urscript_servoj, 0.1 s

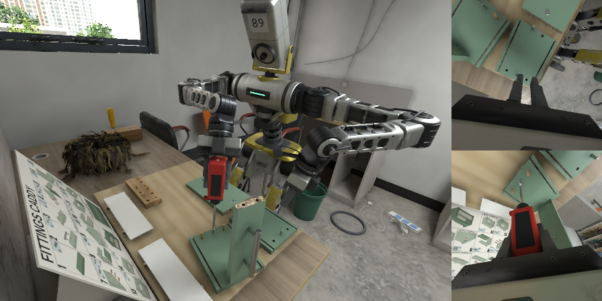R joints 89 -11 -84 62 -111 69 -146, 522 193 206, 40 34 -85, -66 75 -1, 42. L joints 82 85 -86 120 98 -75 -46, 350 313 133, 5 -26 -97, -98 -18 0, 17. Torso joints 356. Base. Camera 869 530 533, -67 -60 -43, -69 72 6
servoj([1.5591, -0.1909, -1.4671, 1.0875, -1.9359, 1.1968, -2.5475]) # right
rq_move(158) # right
servoj([1.4228, 1.4818, -1.5078, 2.0992, 1.7053, -1.3165, -0.8010]) # left
rq_move(216) # left
set_torso([0.356])
set_base([0.000, 0.000, 0.0000])

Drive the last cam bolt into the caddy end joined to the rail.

servoj([1.5402, -0.1983, -1.4817, 1.0700, -1.9455, 1.1827, -2.5375]) # right
rq_move(181) # right
servoj([1.4231, 1.4782, -1.5077, 2.0924, 1.7079, -1.3183, -0.8042]) # left
set_base([0.000, 0.000, -0.0004])
